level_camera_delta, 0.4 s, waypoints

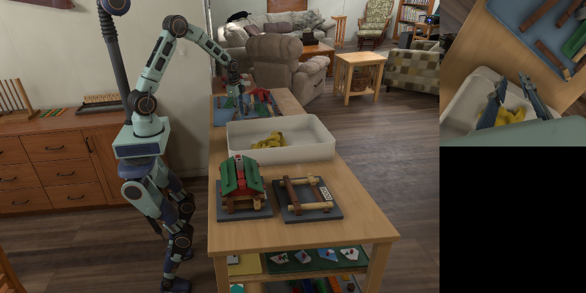R 61 630 1515, 12 98 12, 57 -17 81, 32. Base. Camera 764, -4 49 87, 100 9 0

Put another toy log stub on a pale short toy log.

R467524635501478494500 B500500500
